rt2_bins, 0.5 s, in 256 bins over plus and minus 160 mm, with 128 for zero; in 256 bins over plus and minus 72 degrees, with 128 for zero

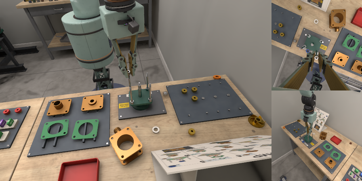R 239 -593 186, 0 0 -100, -97 -26 0, 15. Camera 234 -1087 563, 4 70 -71, 99 -12 -7

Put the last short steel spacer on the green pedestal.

0 128 128 120 128 128 128 244
